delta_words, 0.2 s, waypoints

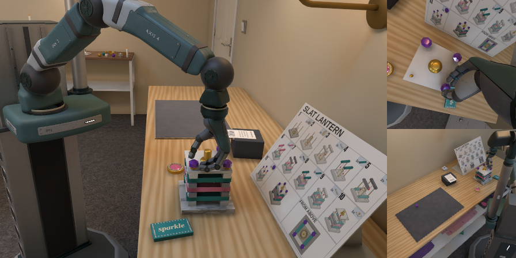R 31 384 704, -59 80 14, 78 60 -18, 22, tips 15 28 125, 21 65 125, 4 65 125. Base. Camera 545, 2 39 92, 100 -5 0

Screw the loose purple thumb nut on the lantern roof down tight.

R left 1 away 3 ccw 15 open 1t500500500m500500500 B500500500
